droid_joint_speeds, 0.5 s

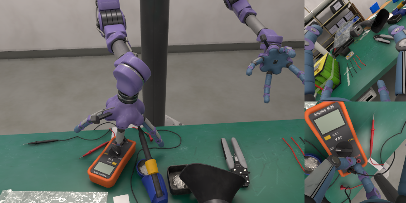R joints 40 0 57 32 -125 -121, 689 -309 58, -6 -20 -98, -96 29 0, 1, tips 0 -10 178, 140 0 162, -3 10 176, -142 0 161. L joints -14 31 98 132 -27 7, 626 316 156, 89 -46 -7, -45 -88 13, 195, tips 0 110 179, 110 0 179, 0 -110 179, -110 0 179. Camera 1329 -363 723, -76 20 -62, 25 97 0

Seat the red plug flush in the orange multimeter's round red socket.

[-0.03, 0.07, 0.12, 0.25, -0.07, 0.02, 0.91, 0.000, -0.008, 0.000, 0.005, 0.000, -0.004, 0.000, 0.007, 0.000, 0.000, 0.000, 0.000, 0.00, 0.00, 0.00, 0.00, 0.00, 0.00, 0.00, 0.000, 0.000, 0.000, 0.000, 0.000, 0.000, 0.000, 0.000, 0.000, 0.000, 0.000, 0.000]
